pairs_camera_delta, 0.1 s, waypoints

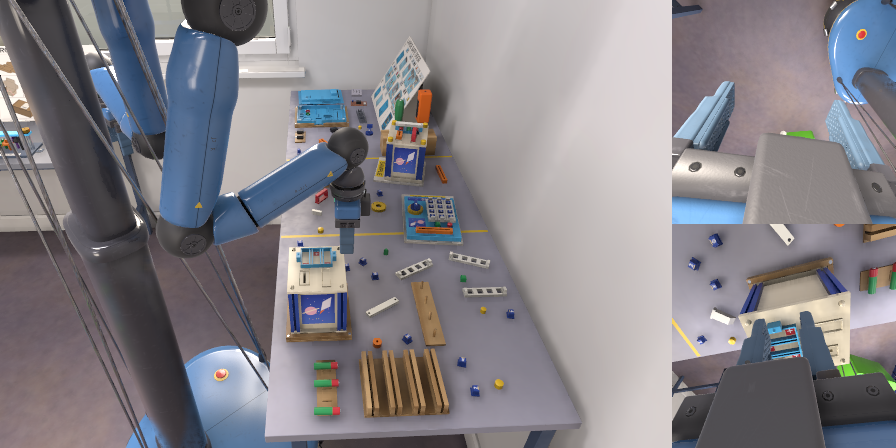R 22 37 1022, 0 79 61, 0 61 -79, 32. L -621 -231 1394, 0 80 60, 65 46 -61, 94. Base. Camera 846, 0 -80 -60

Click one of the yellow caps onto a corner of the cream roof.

R: position x=+35 y=+11 z=-8 rotation rx=-0.8 ry=-1.8 rz=-1.3 | L: position x=+1 y=+0 z=+0 rotation rx=-0.2 ry=+0.0 rz=+0.1 | base forward=+0 left=+0 turn_left=+0.0
